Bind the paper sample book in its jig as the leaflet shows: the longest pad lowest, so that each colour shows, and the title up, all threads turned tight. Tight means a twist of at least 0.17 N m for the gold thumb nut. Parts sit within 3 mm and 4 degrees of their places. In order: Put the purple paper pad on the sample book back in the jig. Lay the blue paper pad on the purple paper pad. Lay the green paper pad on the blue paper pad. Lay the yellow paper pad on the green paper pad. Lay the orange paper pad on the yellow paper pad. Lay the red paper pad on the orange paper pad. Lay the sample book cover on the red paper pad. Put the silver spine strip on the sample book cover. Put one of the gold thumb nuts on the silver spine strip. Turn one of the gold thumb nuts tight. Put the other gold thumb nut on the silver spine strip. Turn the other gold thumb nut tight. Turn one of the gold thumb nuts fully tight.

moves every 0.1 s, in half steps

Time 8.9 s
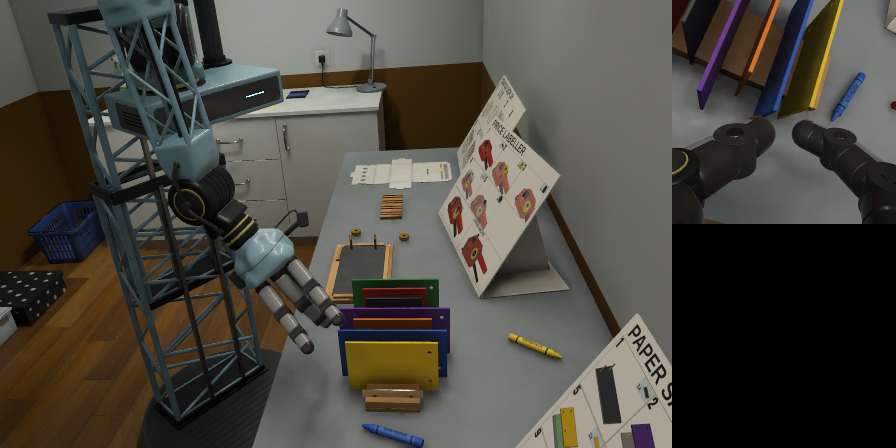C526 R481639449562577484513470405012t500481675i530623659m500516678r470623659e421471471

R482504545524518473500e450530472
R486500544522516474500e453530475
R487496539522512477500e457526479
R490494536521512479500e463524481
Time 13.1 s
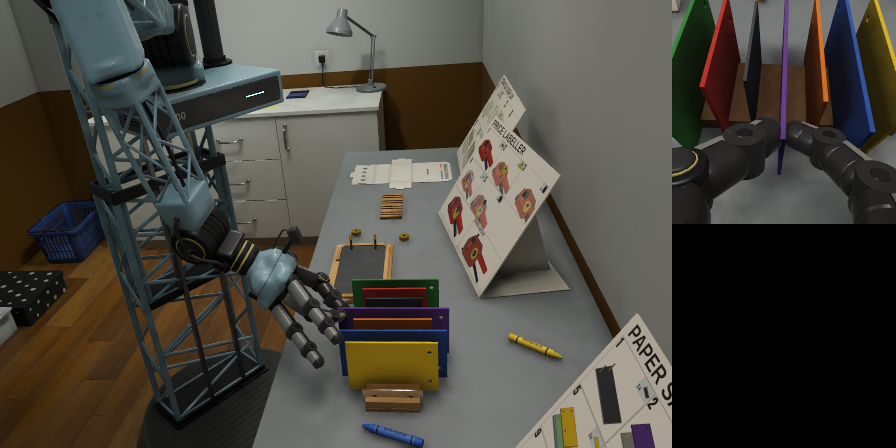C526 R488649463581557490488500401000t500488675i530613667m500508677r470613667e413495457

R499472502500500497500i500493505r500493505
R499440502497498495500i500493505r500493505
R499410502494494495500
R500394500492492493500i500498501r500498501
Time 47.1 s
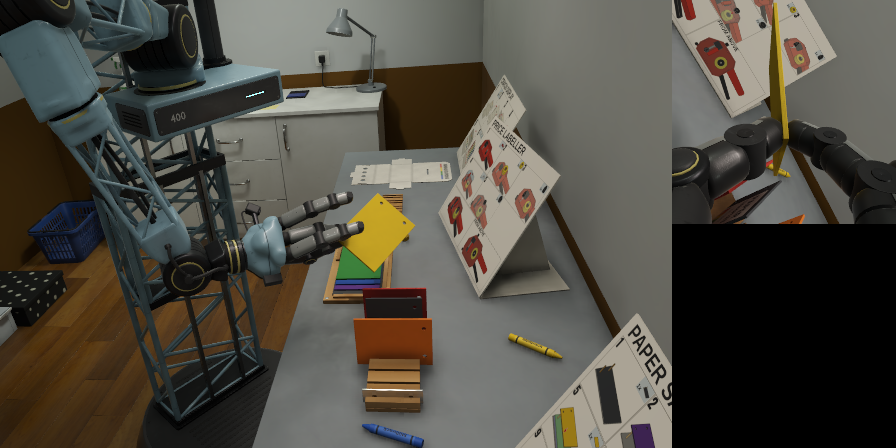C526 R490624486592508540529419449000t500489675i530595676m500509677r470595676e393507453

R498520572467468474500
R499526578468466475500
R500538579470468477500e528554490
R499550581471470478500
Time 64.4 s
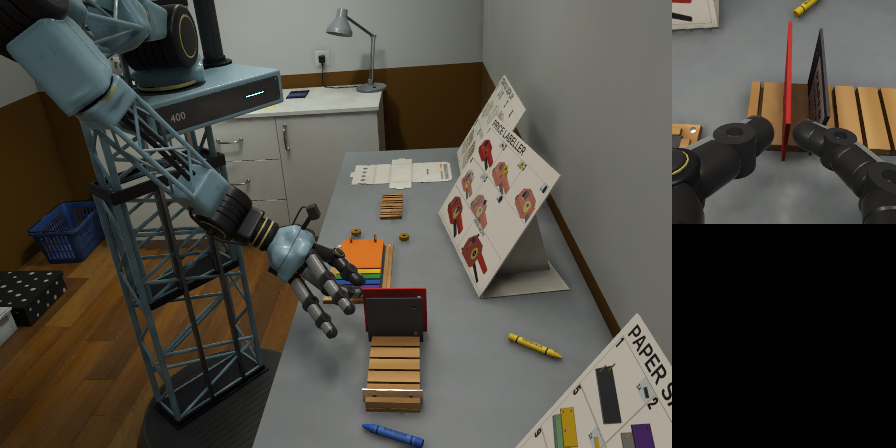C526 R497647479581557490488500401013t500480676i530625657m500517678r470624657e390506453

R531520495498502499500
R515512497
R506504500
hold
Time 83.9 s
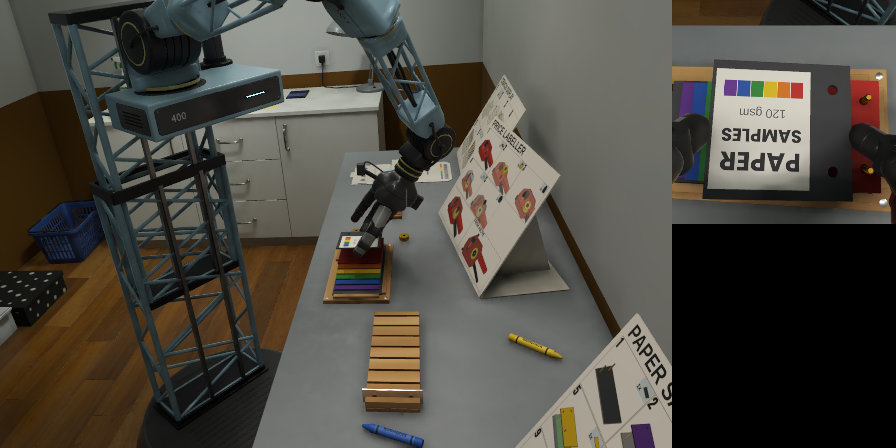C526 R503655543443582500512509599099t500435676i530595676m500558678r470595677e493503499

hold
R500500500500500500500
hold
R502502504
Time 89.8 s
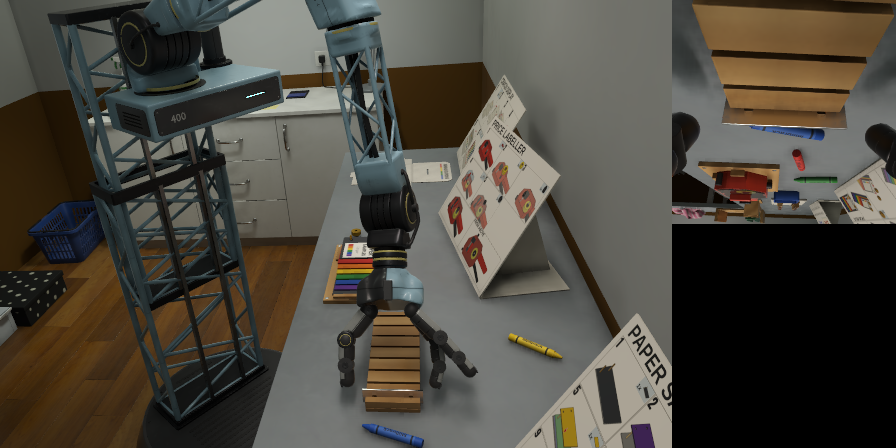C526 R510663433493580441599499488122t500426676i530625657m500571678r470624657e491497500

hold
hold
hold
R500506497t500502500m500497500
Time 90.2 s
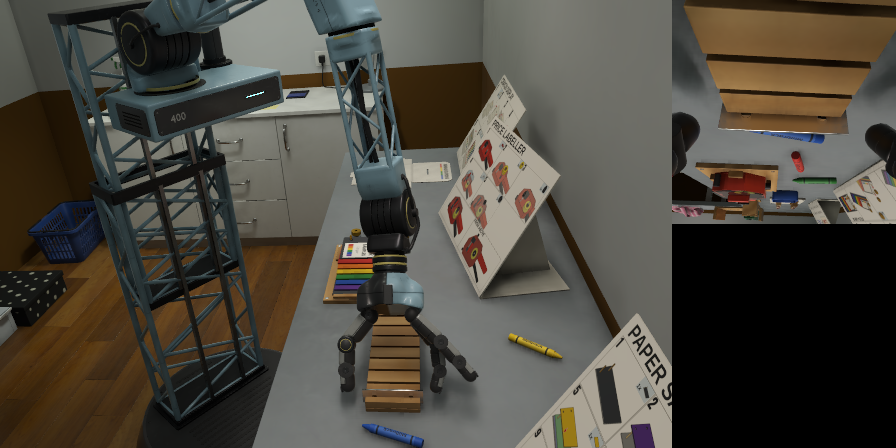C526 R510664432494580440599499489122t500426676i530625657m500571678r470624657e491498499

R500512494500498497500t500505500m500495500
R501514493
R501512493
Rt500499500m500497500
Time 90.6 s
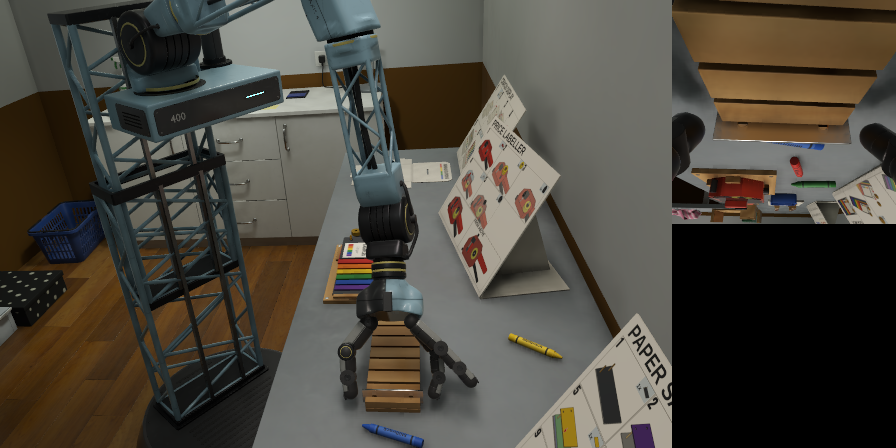C526 R510667431495580440599498489114t500430676i530625657m500567678r470624657e491500497

R500502500t500502501i500498502m500492501r500497502
Rt500501500i500499500m500500501r500501500
Rt500502500m500502500
Ri500501499m500499500
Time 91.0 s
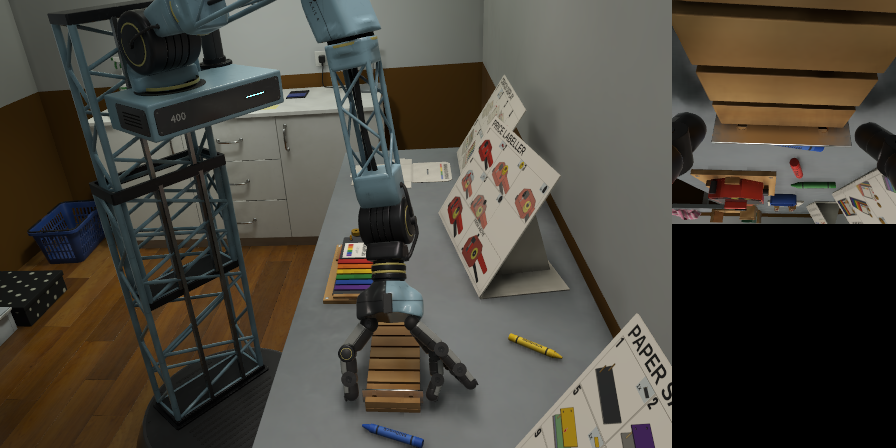C526 R510667431495580440599498489111t500431676i530621660m500565679r470624657e491501497

Rt500504500
Rt500505500m500496500
Rt500505500i500503497m500496500
Rm500496500
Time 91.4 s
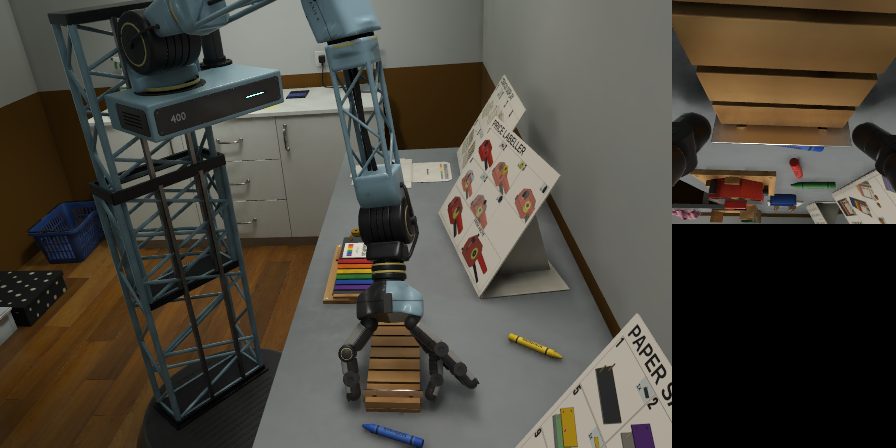C526 R510667431495580440599498489103t500435676i530623659m500561678r470625657e491501497

Rt500503500m500496500
Rm500496500
Rt500503500m500496500
Rt500500499m500499500
Rt500503500i500502498m500495500r500498502
Rt500506500i500499501m500490500r500493506
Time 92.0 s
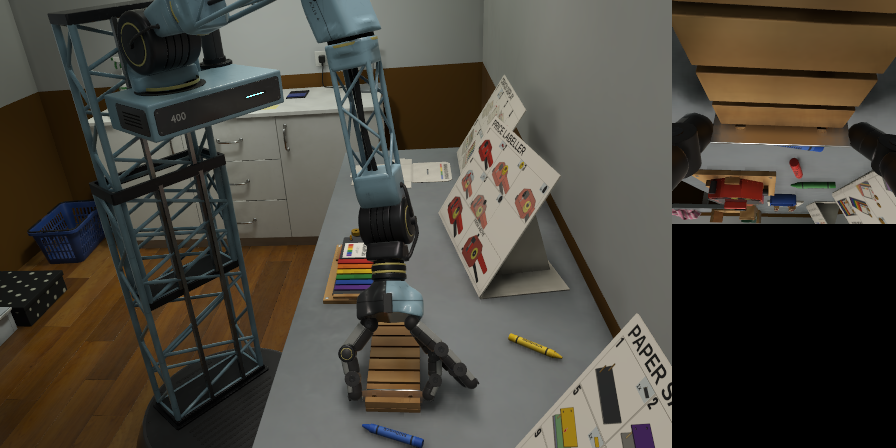C526 R510667431495580440599498489097t500437676i530620661m500557678r470624658e491501497

Rt500508501i500494504m500487500
Ri500492506r500492506
R500496500t500510500i500492506m500487499r500492506
R500490500i500492505r500492506
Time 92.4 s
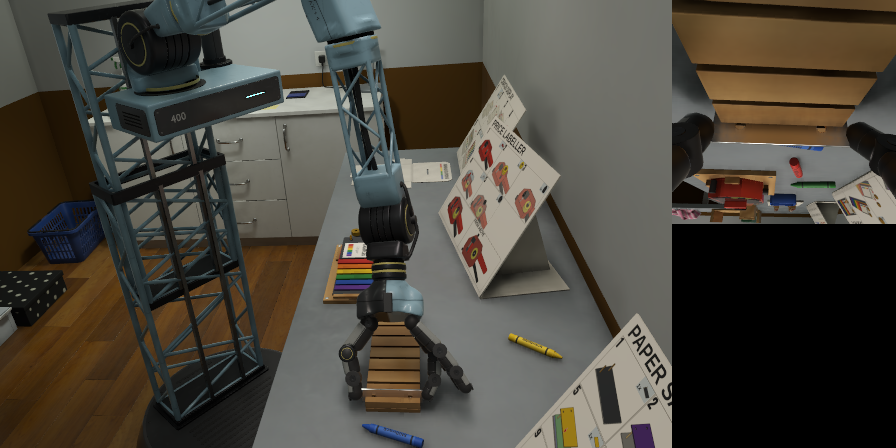C526 R510667431495580440599498489095t500438676i530612667m500556678r470614665e491500497

R500486500i500492505r500492505
R500482500i500493504r500492505
R500480500i500492504m500486499r500492505
R500476500i500493504r500492505
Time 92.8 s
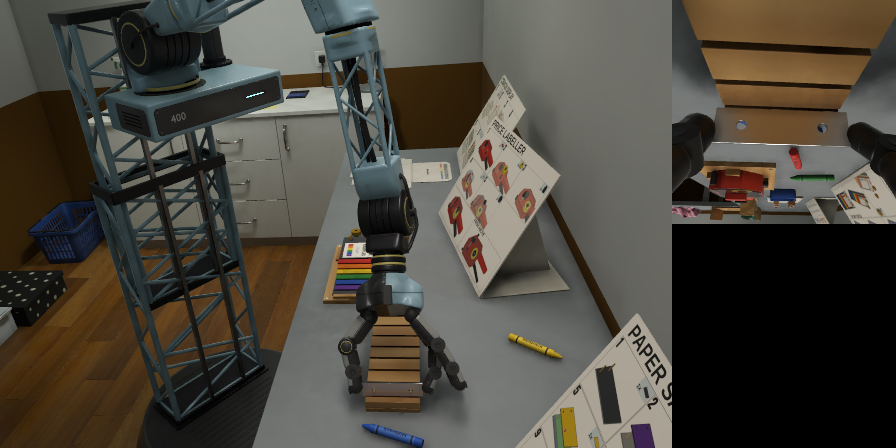C526 R510663431495580440599498490095t500438676i530602673m500556678r470604672e490497498

R500462503i500494503r500492504
R499448510506500500500i500495502r500494503
R496454539520500499500r500495502
R491468569534500498500i500497501r500496502
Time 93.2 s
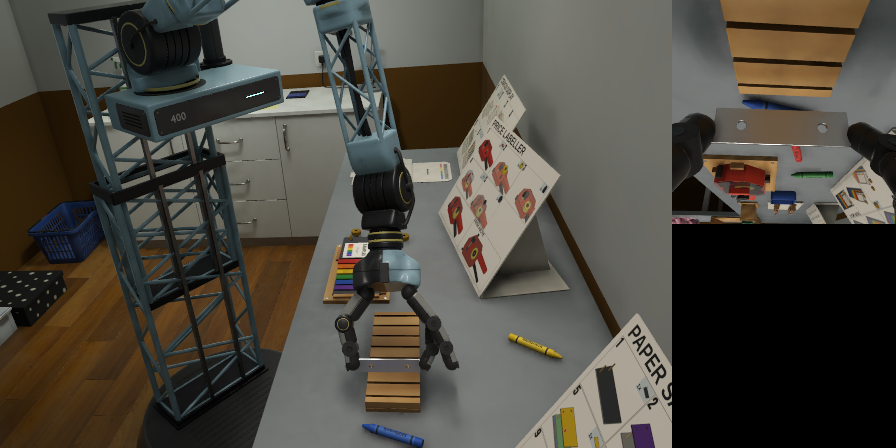C526 R510654437496585448599498490095t500439676i530596676m500557678r470597675e487487501

R493480576538500496500e452444488
R495488570535502496500e432458457
R493492566535502496500e419472441
R492494564535500496500e411484431
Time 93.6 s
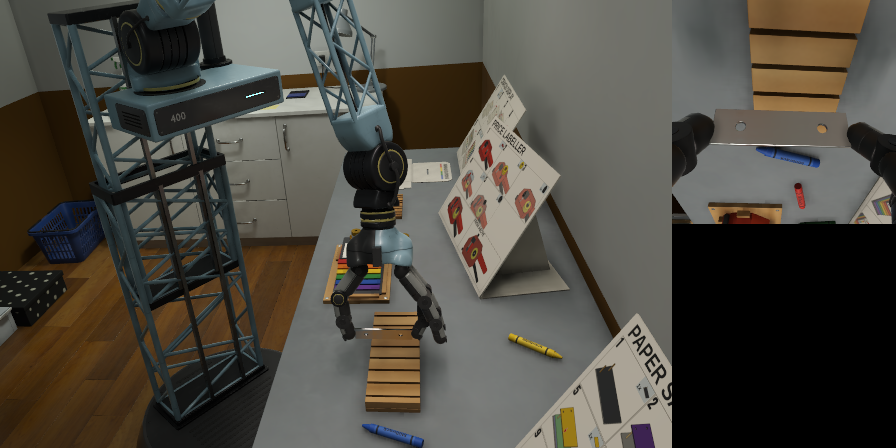C526 R509651453499596471599498489095t500438676i530595676m500556678r470595677e475477495

R495494564535500496500e410492430
R493494563534500498500e414500434
R493496563535500496500e417508436
R494496574539502494500e410518433
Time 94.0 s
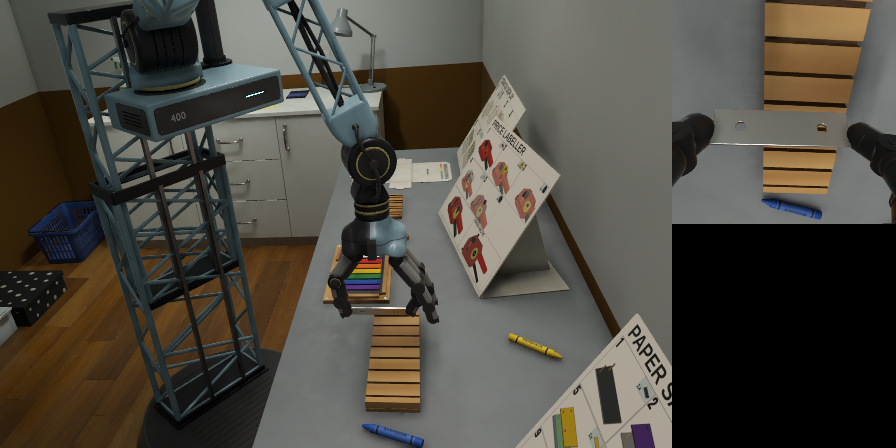C526 R508649467501600494599498489095t500438676i530595676m500556678r470595677e459476483

R492494586545502494500e404530428
R490492597551500494500e407538430
R491490606555500495500e419546438
R492494610555500495500e425562437
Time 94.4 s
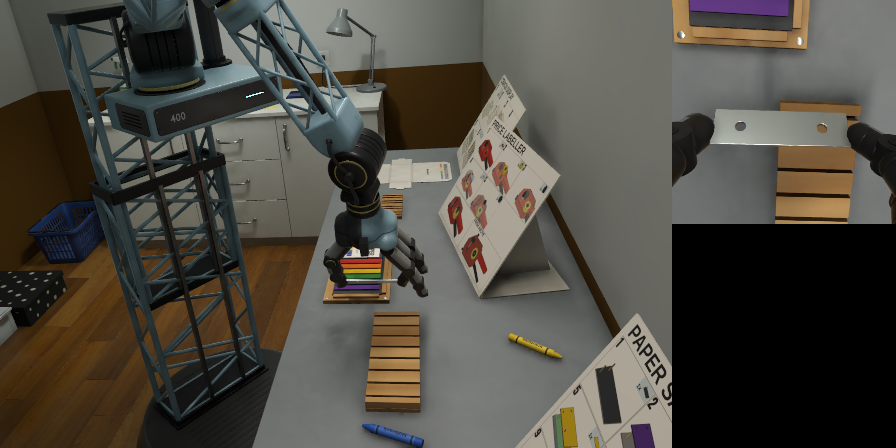C526 R506647489505596529599499488095t500438676i530595676m500556678r470595677e442482471

R492500610553502493500e423582433
R489506607548502494500e430590437
R489510604541500496500
R493516603535500496500
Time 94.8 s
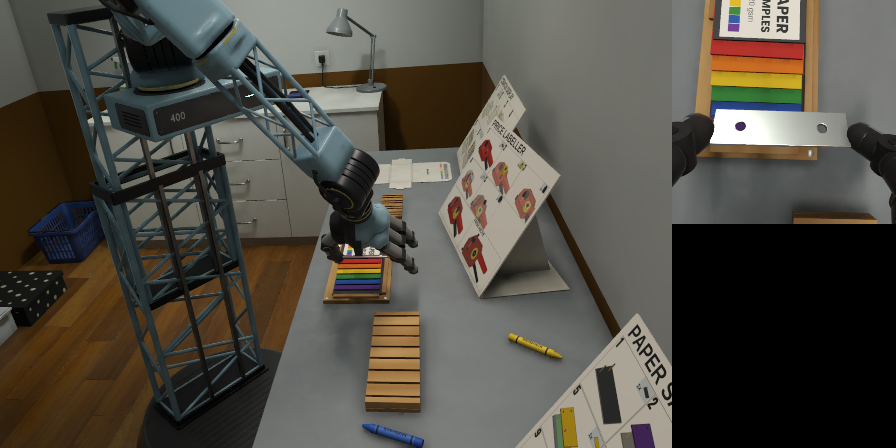C526 R504648513508582557599499487095t500438676i530595676m500556678r470595677e430497460

R493520600530502496500
R491522596527502497500
R490522597527500497500
R490522597527500497500
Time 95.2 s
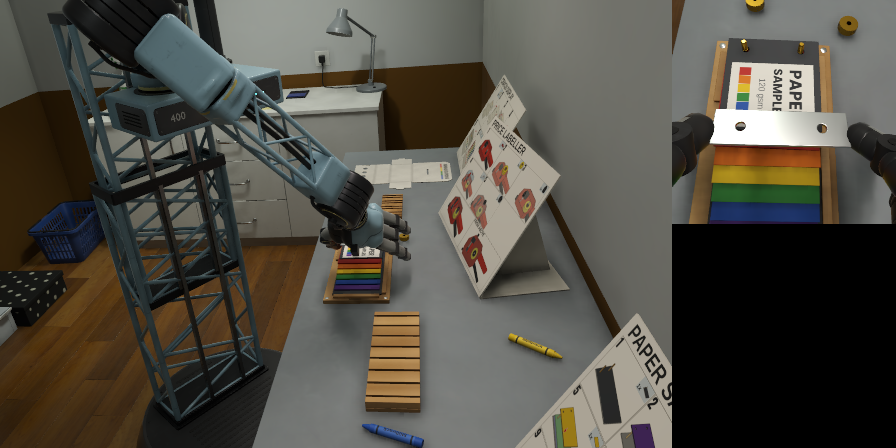C526 R503653534510569571599499487095t500438676i530595676m500556678r470595677e427514454

R491520596527500497500
R493520578520500499500
R498522554510502498500
R501518530
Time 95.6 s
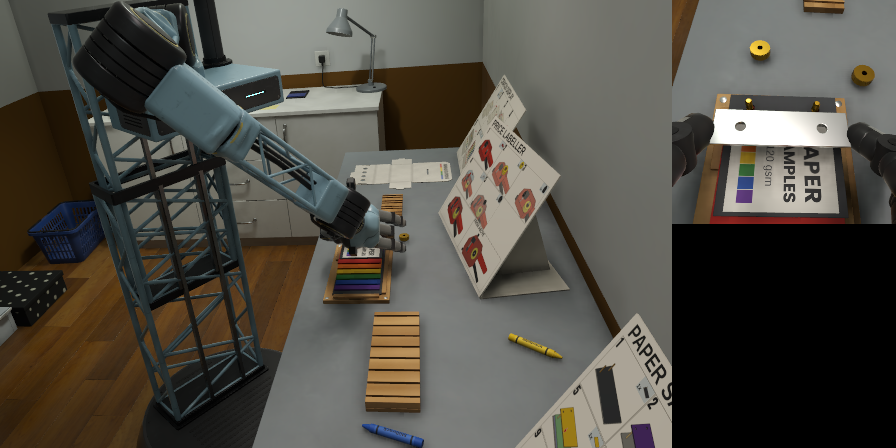C526 R502657549512560579599499486095t500438676i530595676m500556678r470595677e427530452

R501508511
R500500500500500500500
R500500500
R500500500
R502500507503500500500
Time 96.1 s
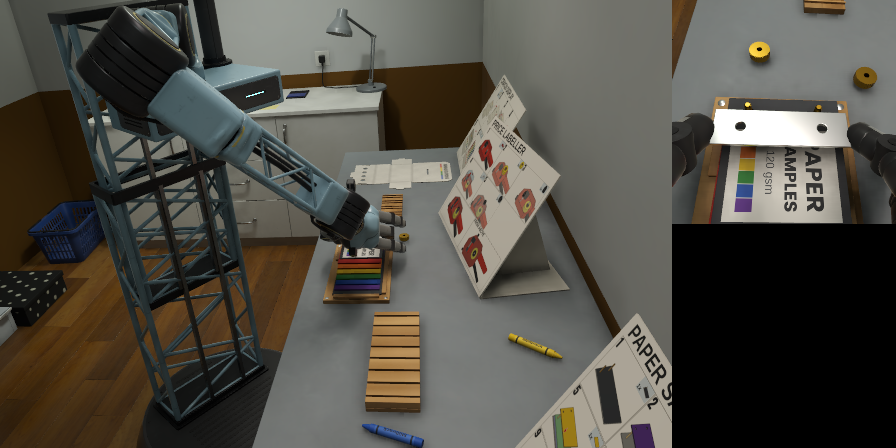C526 R502657550512560579599499486095t500438676i530595676m500556678r470595677e427531452

R504502520507502498500
R505506528507502498500
R503506527
R503506518
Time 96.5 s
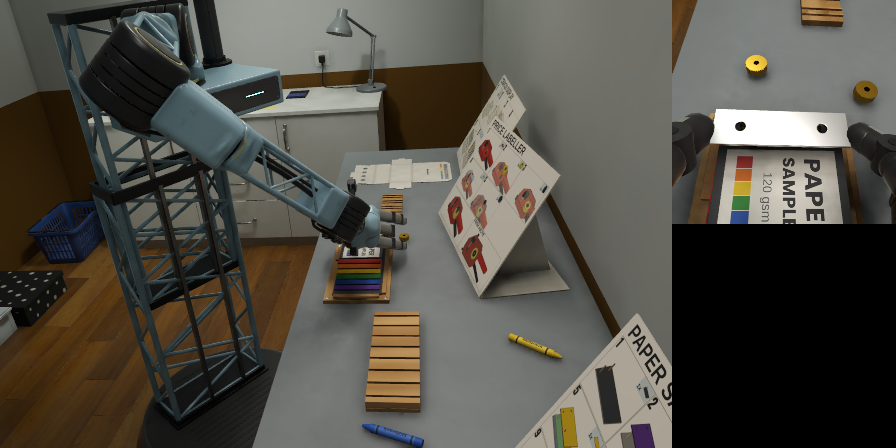C526 R503658555513557581599499485095t500438676i530595676m500556678r470595677e428536452

R501506508
R500506503
R500504500
R500506500
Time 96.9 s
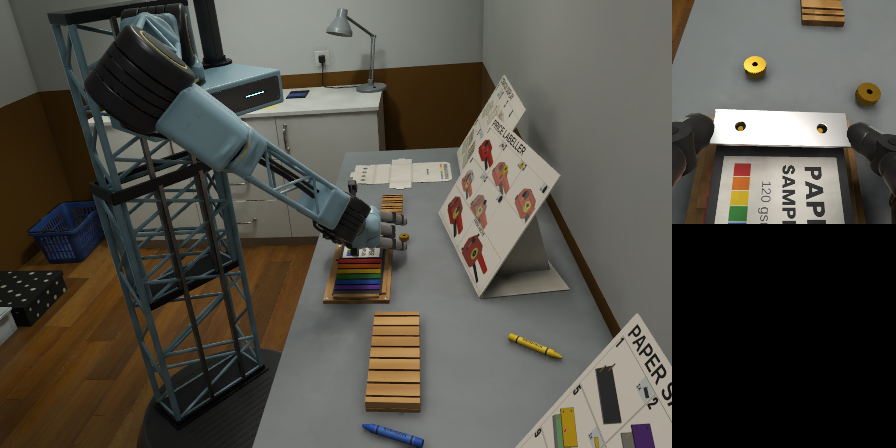C526 R503660556513557581599499485095t500438676i530595676m500556678r470595677e428537452

R500506500
R500508500
R500510500
R500512500
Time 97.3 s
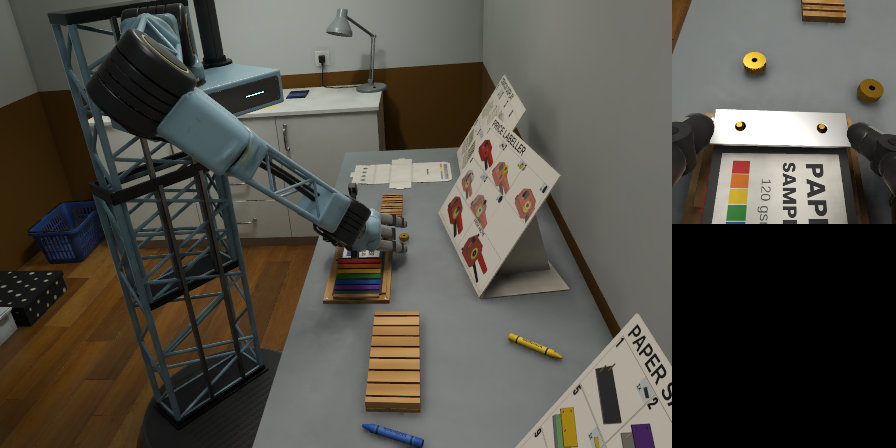C526 R503661556513557581599499485095t500438676i530595676m500556678r470595677e429539452

R500512500
R500508500
hold
hold
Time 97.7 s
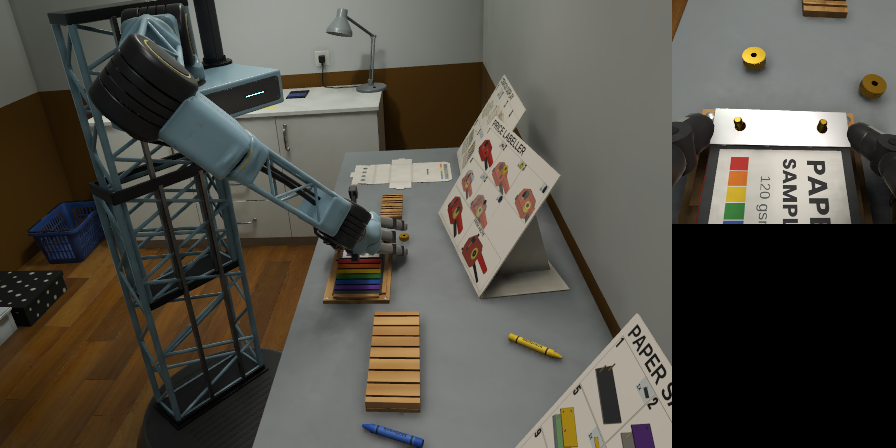C526 R503663556513557581599499485095t500438676i530595676m500556678r470595677e429540452

Rt500507500m500491500
Rt500502500m500497500
Rt500499500m500501500
hold
R499498502t500499500m500501500
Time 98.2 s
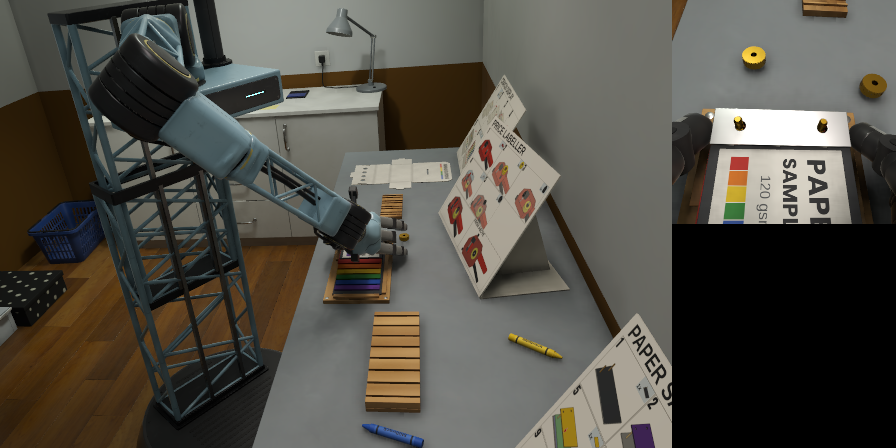C526 R503663556513557581599499485098t500436676i530595676m500558678r470595677e429540452

R499486502
R500470500
R500454500
R500450500t500499500i500502499r500502499
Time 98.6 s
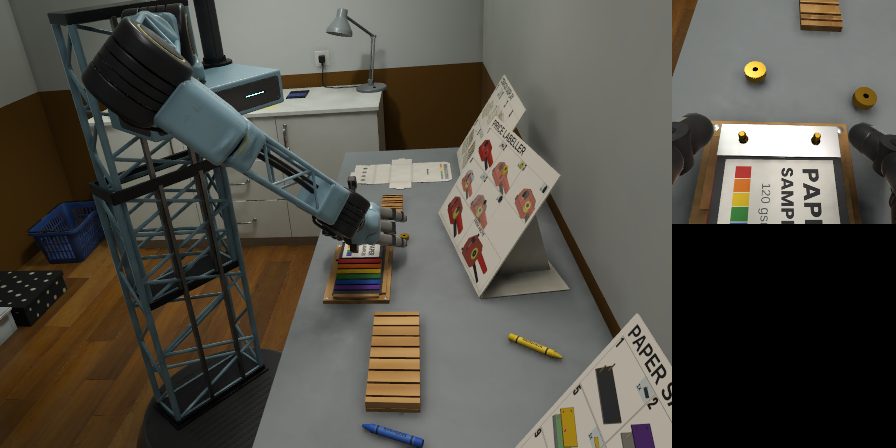C526 R503656556513557581599499485099t500436676i530595676m500558678r470595677e428535452

R500470500t500495500i500515492m500503500r500516492
Rt500493500i500517491m500507500r500520488
R500500500i500516490r500521486
Ri500515489r500515488
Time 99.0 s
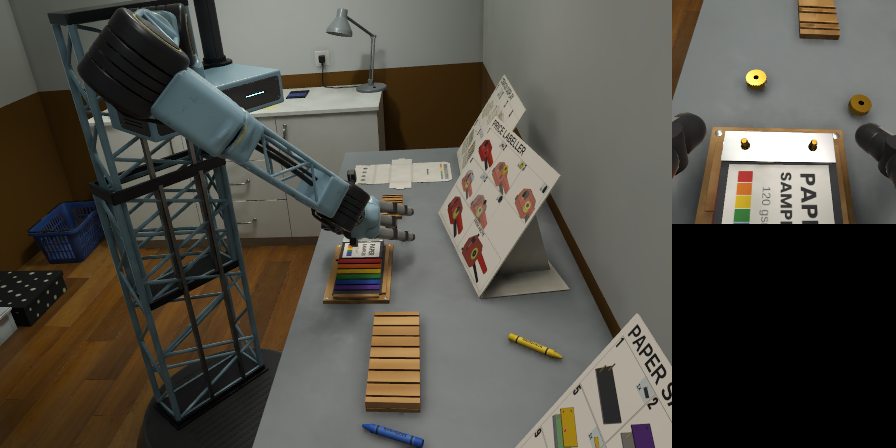C526 R503653556513557581599499485111t500430676i530612666m500564678r470616664e428532452

R499494502t500494500i500514489m500497500r500512491
R500476506t500499500m500492500e493486499
R500464513497500500500t500504500m500489500e500468503
R495470527484498500500t500509500m500488500e532436515
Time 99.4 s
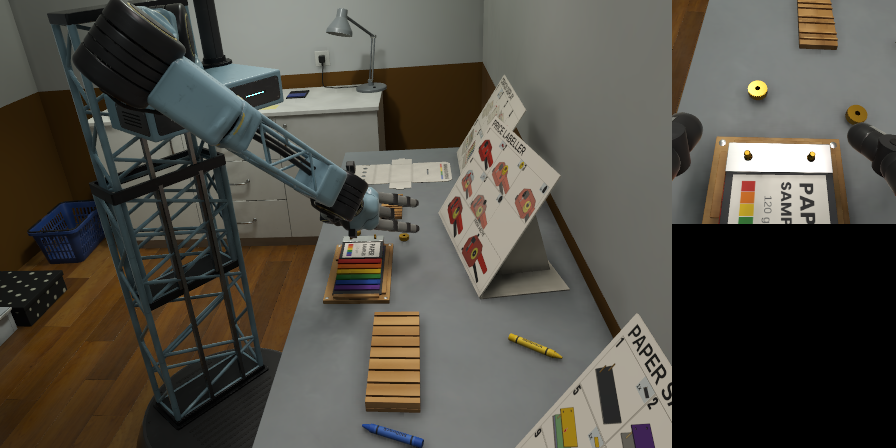C526 R503648557513559580599498485103t500429676i530624657m500556678r470625657e427528452

R494484540473496501500t500511500m500488500e581402535
R496490544467496501500t500512500m500488500e612382557
R496492539470496501500t500510500m500489500e610392566
R494494534476496500500t500509500m500495500e599410569
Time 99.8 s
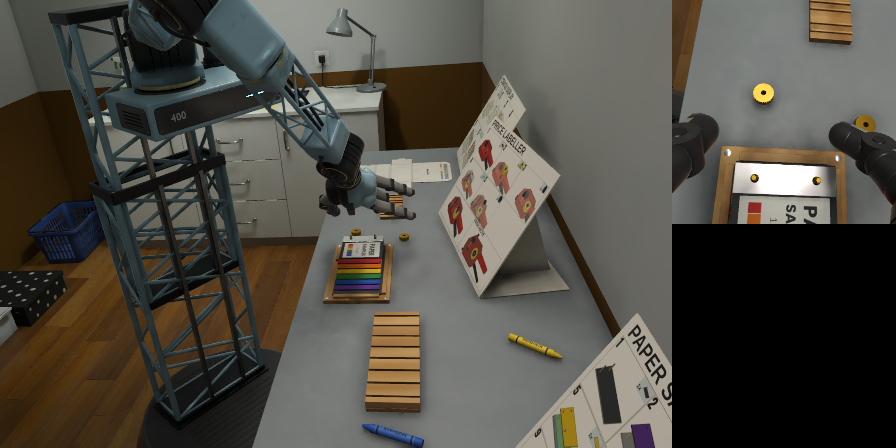C526 R502647566510575566599496489078t500441676i530624657m500542678r470625657e447507463

R495496530476496500500t500509500m500495500e596418578
R498498530476496500500t500509500m500496500e597418589
R497498531477496502500t500510500
R496498529480496501500t500511500
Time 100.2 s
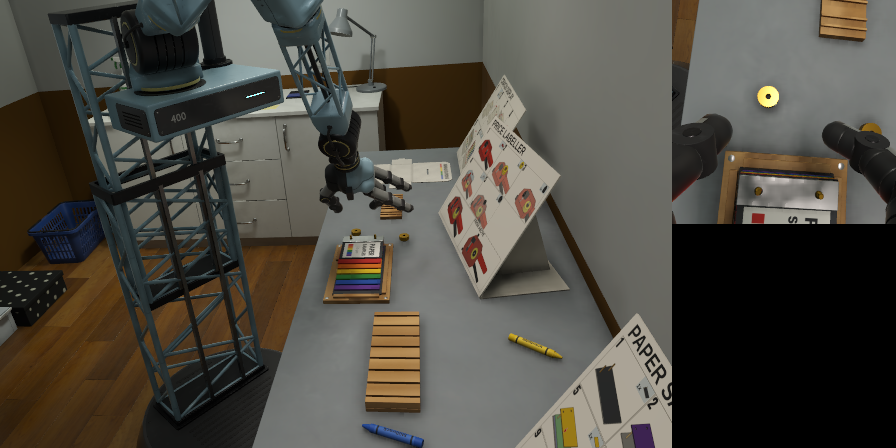C526 R501647573508585553600495492064t500452676i530625657m500538678r470625657e467490481

R496498526480496501500t500501500m500498500
R496500523480498501500t500503500i500497503m500493499r500497502
R496500526482498503500t500502500i500501500m500499500r500499500
R499502526483496501500t500505500m500501500r500501499
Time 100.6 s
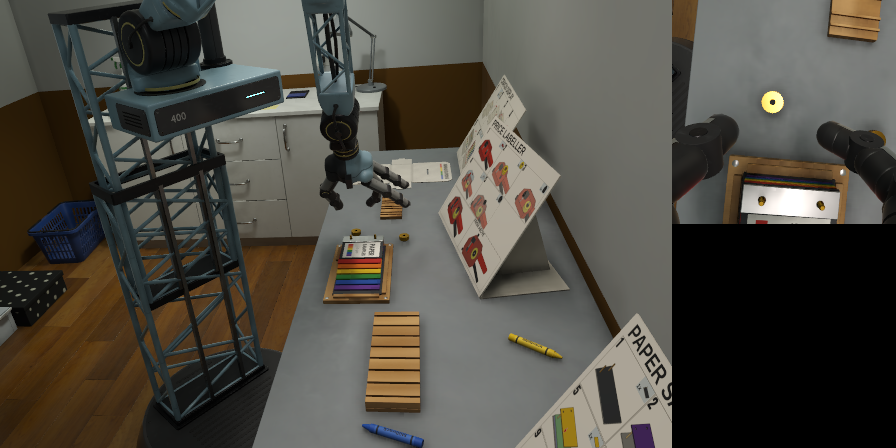C526 R500647578506591541600496494056t500455676i530625657m500535678r470623658e483479502

R499506523482496500500t500505500i500501499
R497512519480496501500t500502500i500499500m500498500r500501500e557472618
R497516519480496501500t500504499i500498502m500493499r500495505e552480614
R500516516480496501500t500502500i500503497m500501501r500499500e548486618
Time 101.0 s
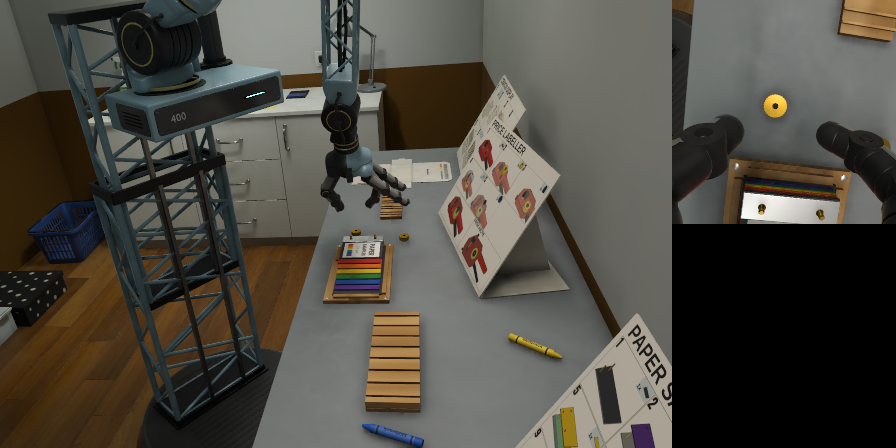C526 R499650582505595529600496497050t500459676i530621661m500533677r470623659e494473525

R500516516480496501500m500503501e544488623
R498518517480496501500i500504496r500503497e539494623
R498522511479498503500i500504496m500502500r500503497e535500625
R500524506479496503500r500503497
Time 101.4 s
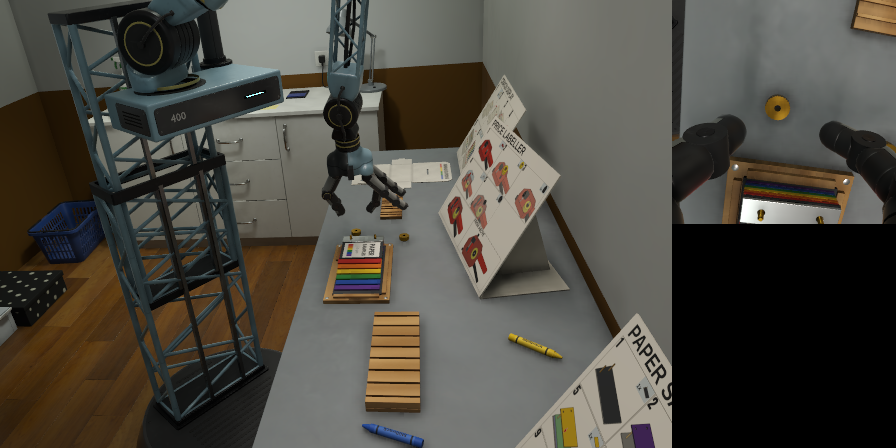C526 R499655585503599516600497500054t500460676i530622660m500537678r470620661e503472550

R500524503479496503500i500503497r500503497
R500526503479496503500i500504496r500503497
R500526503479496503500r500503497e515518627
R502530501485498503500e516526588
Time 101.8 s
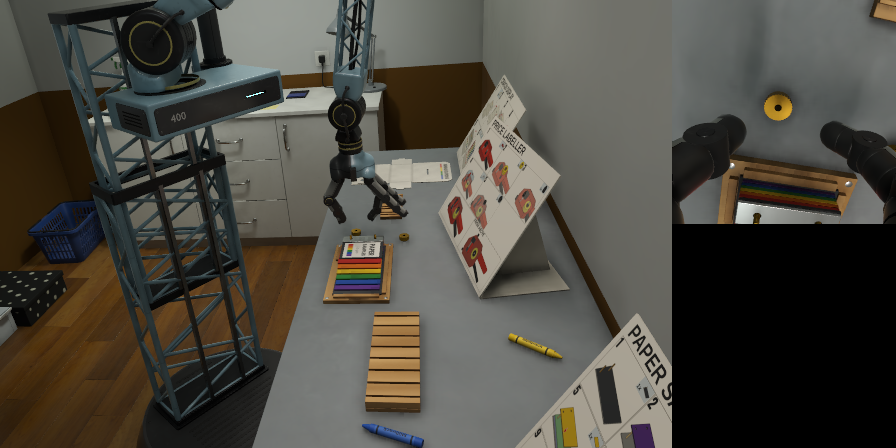C526 R499660585500600502600500503054t500460676i530621660m500537678r470618663e507475574

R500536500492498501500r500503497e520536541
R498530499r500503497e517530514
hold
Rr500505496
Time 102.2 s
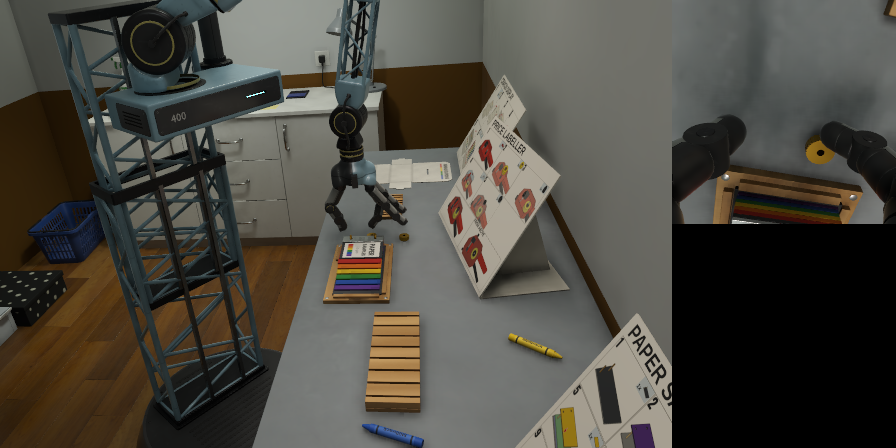C526 R499665585500600500600500504054t500460676i530621660m500537678r470615665e510480579

Rr500506495
hold
Rr500505496
R500492500r500505496
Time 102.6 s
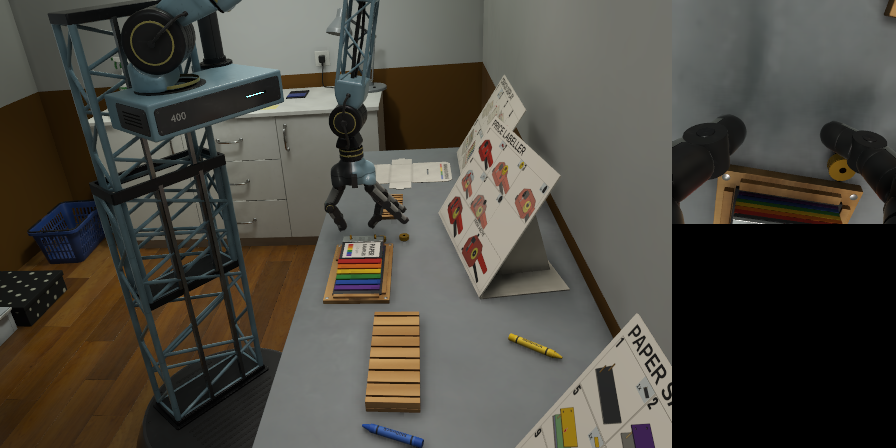C526 R499665585500600500600500504054t500460676i530621660m500537678r470620661e510480579

R500484500500498500500r500505496
R498480499500470500500r500503497
R500480500500432500500
R502480501500412500500
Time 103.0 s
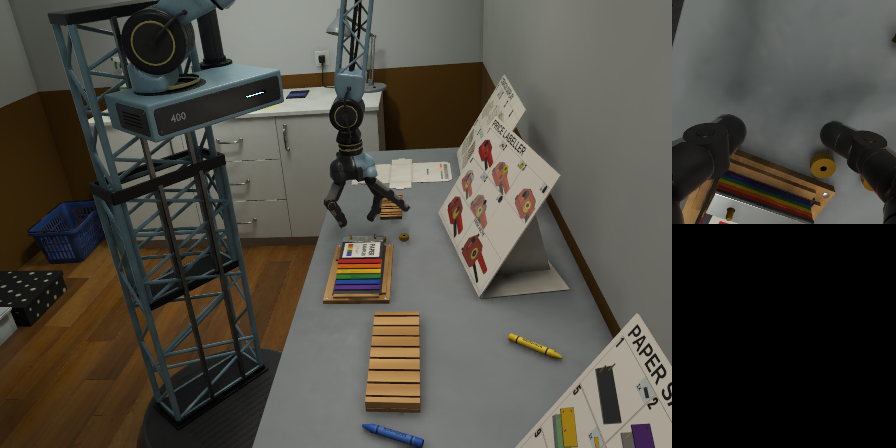C526 R499661585500600500593500537054t500460676i530621660m500537678r470624658e508476582

R500480500499408502500
R500480497499410502500
R503480497500410500500
R507480495500408500500
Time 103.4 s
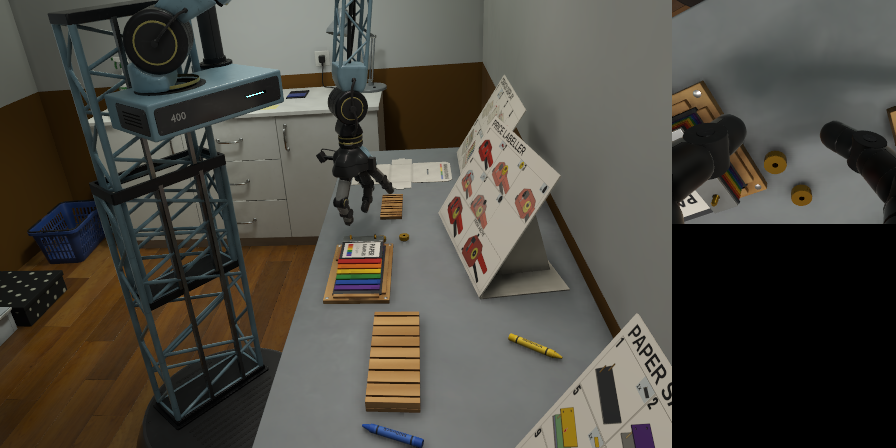C526 R500656584500600500547500588054t500460676i530621660m500537678r470624657e504472588

R511482491499410502500
R515486489499410502500
R517490486500410500500
R520494483500410500500
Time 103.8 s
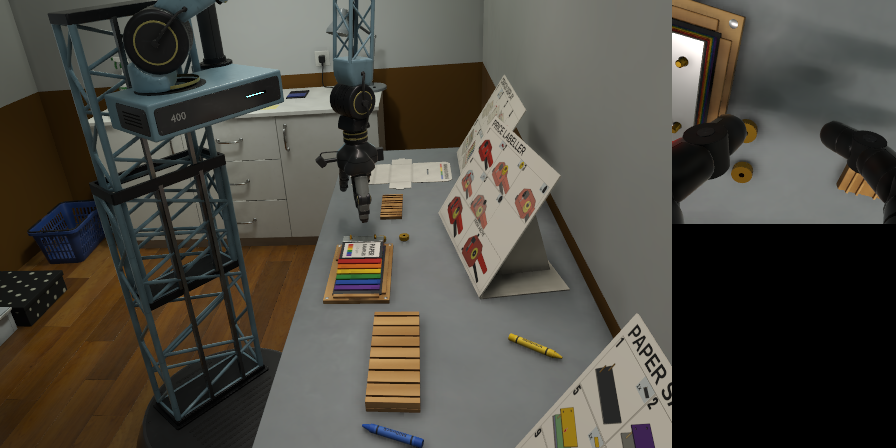C526 R503654582500600500479500598054t500460676i530621660m500537678r470624657e502468589

R523498483500410500500
R528502480500410500500
R532506475500410500500
R528522477500410500500
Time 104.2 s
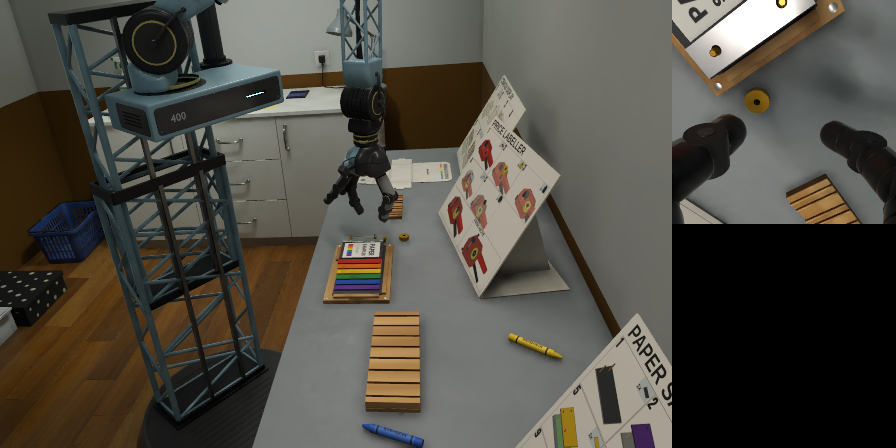C526 R509655577500600500421500561054t500460676i530621660m500537678r470624657e503469584

R520540483498414499500
R512548492498442499500
R504546501
R501530498500498500500
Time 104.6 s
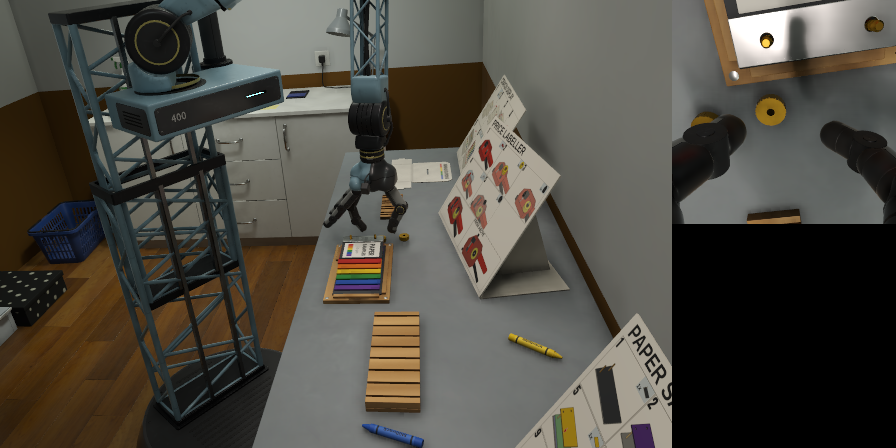C526 R511665575500600500405500530054t500460676i530621660m500537678r470624657e508480593

hold
hold
hold
R507510492498500499500t500501500i500503497m500498500
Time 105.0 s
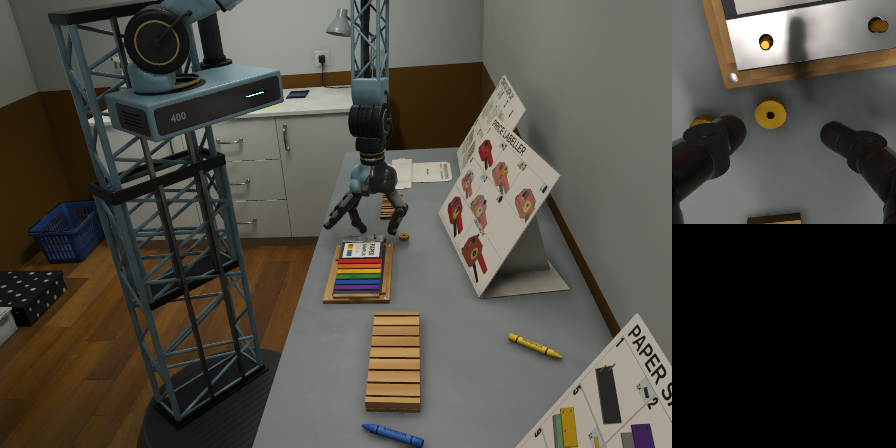C526 R512665575500600500405500531054t500460676i530621660m500537678r470624657e509481593

R513522485t500505500m500495500
R509526489m500494500
R504522495t500505500m500495500
R500512500t500502499m500497499
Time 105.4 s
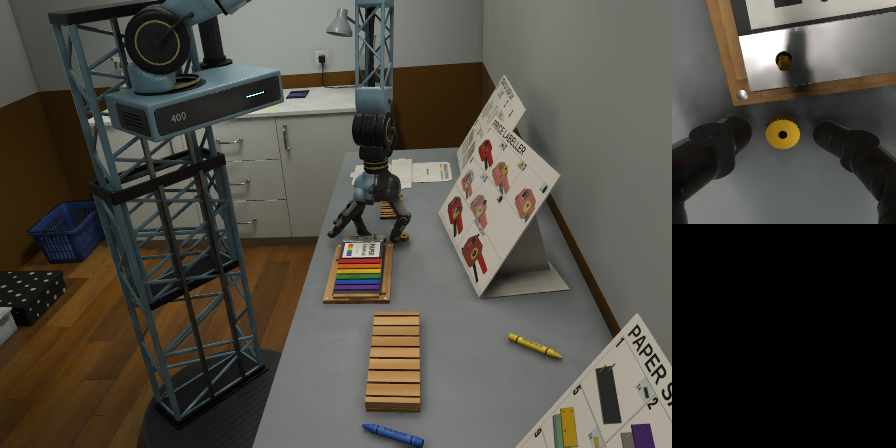C526 R513670573500600500405500531043t500465676i530620661m500531678r470624657e511486595

Rt500505499i500502498m500492498r500496503
Rt500508498i500498502m500488497r500493506
Ri500494505r500492506
Rt500500501i500506495m500503502r500504497
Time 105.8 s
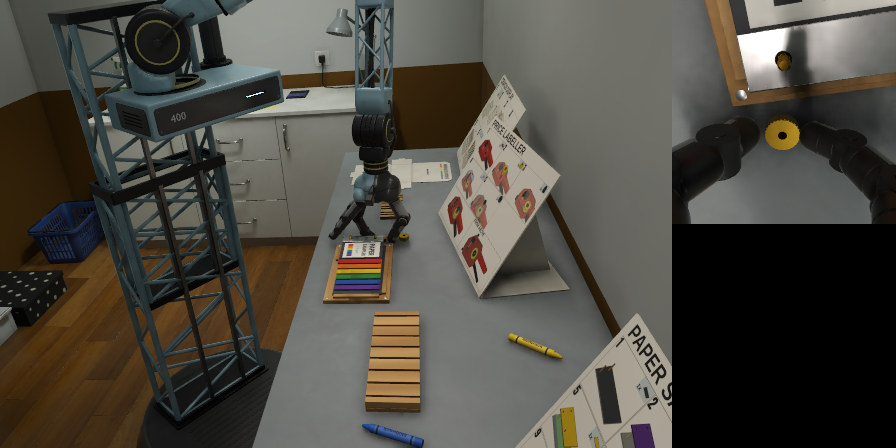C526 R513670573500600500405500531027t500471674i530617664m500521676r470618663e511487595

Rt500500501m500503502r500506495
Rt500502501m500500502
Rm500497501
Rt500504501m500496501
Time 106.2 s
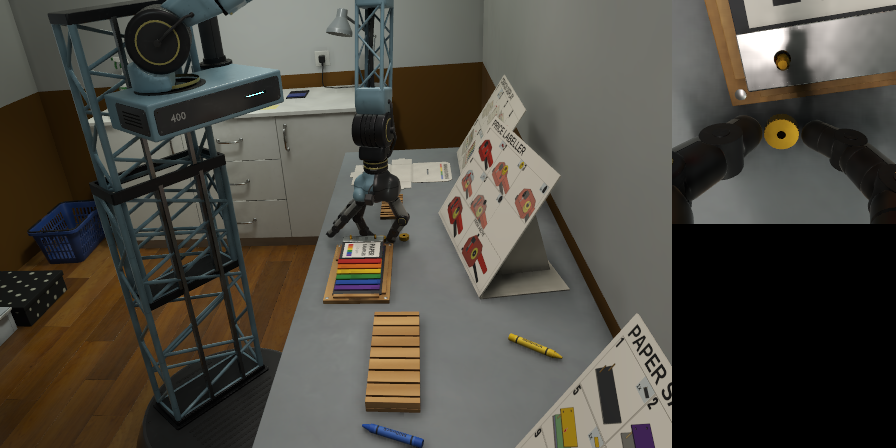C526 R513670573500600500405500531027t500472675i530623659m500523678r470624657e511487595

Rt500504500m500496500
R501502498t500504500m500495500
Rt500505500m500495500
Rt500501500m500499500
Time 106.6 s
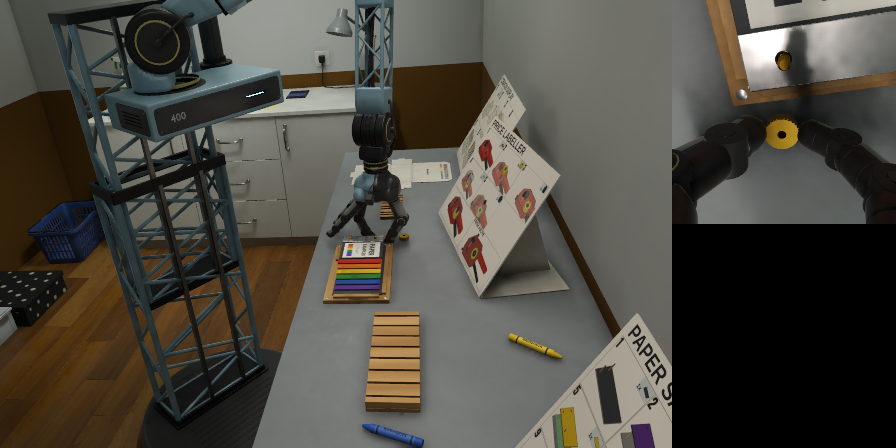C526 R513670573500600500405500531021t500475676i530623658m500520678r470624657e511487595

Rt500503499i500500499m500494498r500498501
Rt500506498i500497503m500489496r500493506
Rt500509497i500493506m500485494r500493506
Ri500492506r500492506
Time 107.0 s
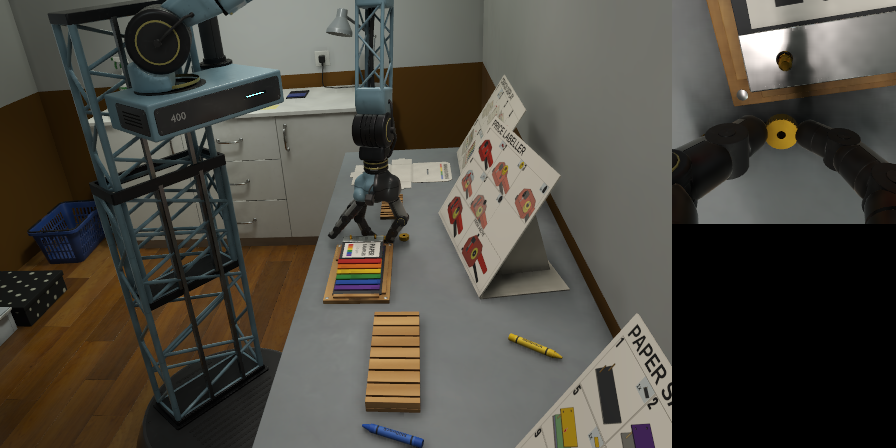C526 R513670573500600500405500531019t500476676i530618663m500518678r470618662e511487595

R498494499t500510497i500491507m500486495r500492506
R498482499500496500500i500493505r500492506
R498450499500470500500i500493504r500492505e477448480
R497424500500444500500i500496502r500492505e463420463
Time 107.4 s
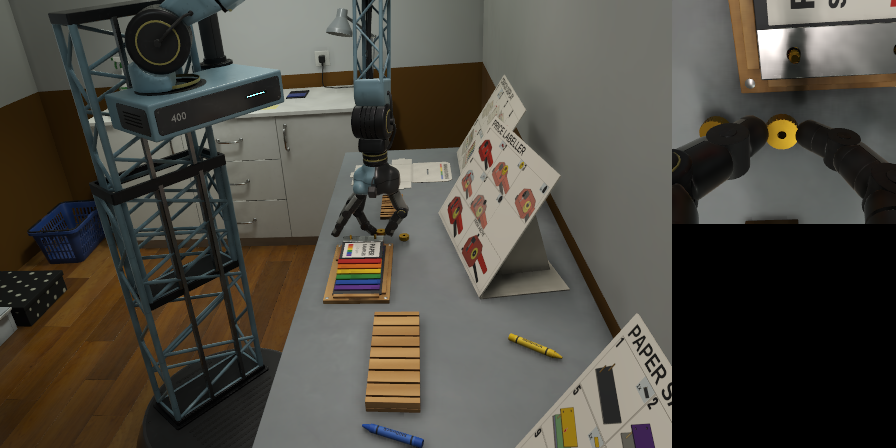C526 R513663573501600500401501516019t500476676i530608670m500519678r470608669e509482594

R496428499500446500500i500495503r500492505e463424457
R493448496502460501500t500509497i500493504r500492505e472444460
R493458496500466503500i500493504r500491504e475454455
R490460496500468503500e476456442
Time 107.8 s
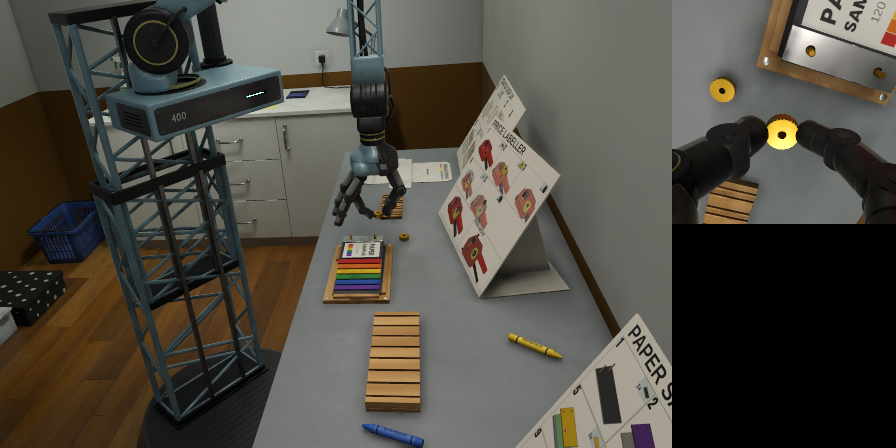C526 R512651573500600500401500484019t500476676i530601674m500519678r470598675e502468586

R485470493500474500500i500496502r500496502e482466426
R484488491500482500500e494484410
R482496493500488503500e494494394
R487496491500490500500e492498406
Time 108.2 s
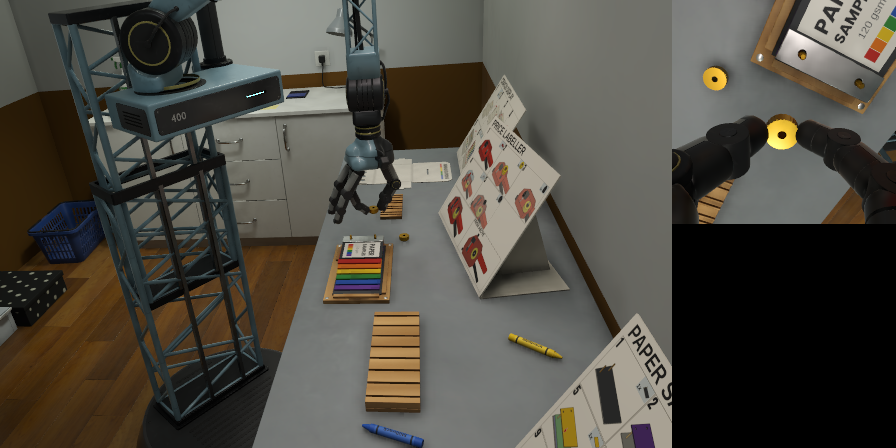C526 R509648571500600499404499471019t500476676i530598675m500519678r470596676e499463568

R487496491501490498500i500498501r500498500e494498439
R487496494503490500500e495498464
R485498495502492501500e495498472
R485498493502492501500e496500478
